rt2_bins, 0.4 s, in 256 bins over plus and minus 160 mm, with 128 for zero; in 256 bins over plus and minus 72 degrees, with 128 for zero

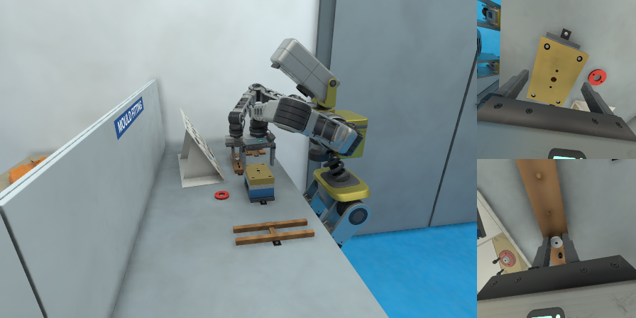R 362 -228 38, -1 0 -100, -100 0 1, 24. L 317 69 130, 0 0 -100, 99 11 0, 104. Base. Camera 524 1054 568, -12 -92 -38, -99 14 -3

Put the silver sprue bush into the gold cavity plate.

0 124 150 172 128 128 128 255 141 172 133 128 128 155 88 128 128 128
